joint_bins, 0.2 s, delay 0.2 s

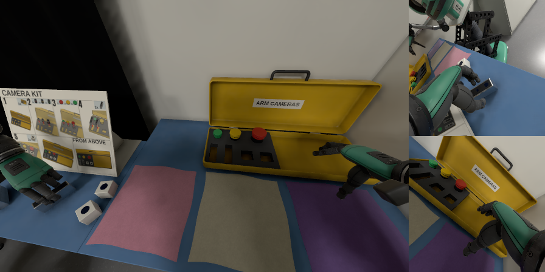R joints 2 29 24 144 42 -85 5, 438 -287 868, 21 5 -98, 96 15 21, 96, tips 15 -12 123, 21 106 124, 4 106 125, -13 107 122, -28 104 102. L joints 84 98 -86 85 123 -99 -130, 307 531 800, -1 -1 -100, 42 91 -1, 44, tips 15 -17 124, 24 -76 125, 6 -76 125, -10 -40 66, -21 -39 60. Torso joints 162. Base. Head 8 30. Camera 191 13 1207, 72 12 -69, 14 -99 -3

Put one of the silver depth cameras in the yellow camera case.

128 128 128 128 128 128 128 255 128 128 128 128 128 128 128 128 128 128 128 128 128 128 128 128 128 128 128 128 128 128 84 128 127 128 128 130 128 128 130 128 128 128 128 128 128 128 128 128 128 128 128 128
